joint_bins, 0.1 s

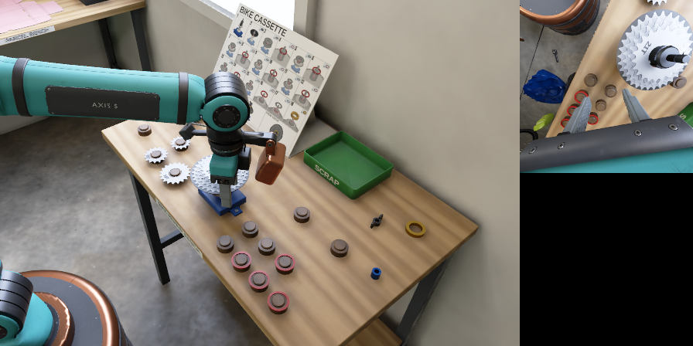R joints 39 0 101 0 80 17, 523 -369 136, 0 0 -100, 82 57 0, 56. Base. Camera 97 -847 789, 54 49 -69, 68 -73 0

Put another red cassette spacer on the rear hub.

134 130 132 128 123 122 130 128 128 128
